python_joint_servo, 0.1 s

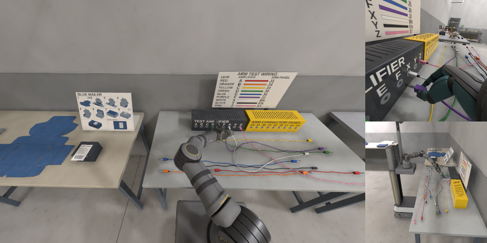R joints -41 84 -65 89 67 14 73, 631 -134 60, 64 0 -77, -1 -100 -1, 3, tips 14 28 104, 14 50 106, 5 38 53. Torso joints 586. Base. Camera 22 161 761, 71 2 -70, 3 -100 0
arm.servo_j([-0.719, 1.461, -1.138, 1.554, 1.161, 0.251, 1.280])
arm.gripper.move(0.003)
arm.move_thumb(0.014, 0.028, 0.104)
arm.move_index(0.014, 0.050, 0.106)
arm.move_middle(0.005, 0.038, 0.053)
torso.move(0.586)
base.move(0.000, 0.000, 0.000)

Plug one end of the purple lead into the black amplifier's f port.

arm.servo_j([-0.711, 1.521, -1.173, 1.494, 1.153, 0.289, 1.344])
arm.gripper.move(0.001)
arm.move_thumb(0.015, 0.038, 0.101)
arm.move_index(0.015, 0.041, 0.103)
